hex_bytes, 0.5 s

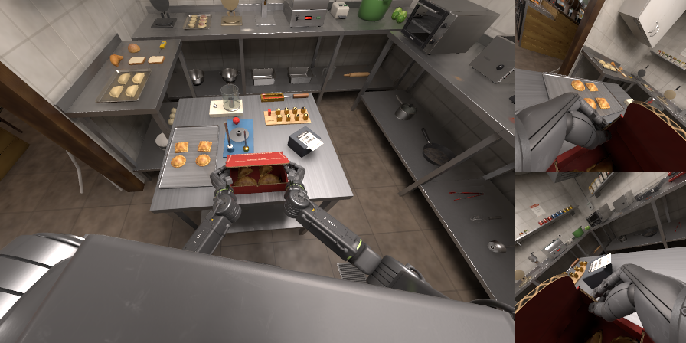R 120 569 393, -48 32 82, 87 16 46, 2, tips 14 30 105, 21 43 106, 3 45 107, -11 44 103, -23 40 91. L -123 570 376, 35 31 88, 94 -16 -31, 1, tips 14 -31 105, 18 -43 106, 4 -45 105, -10 -44 102, -24 -41 92. Base. Head 9 58. Camera 711, 0 85 53, 100 0 0

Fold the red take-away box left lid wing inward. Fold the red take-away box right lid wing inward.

7FF7F678F800800800CE97F074D80B8158B280D7FB8948027FF8798037ED8958068017FA803800800800FFF7EF85B8278017D48188017EF80C7FD7F0804816808801800800800800800
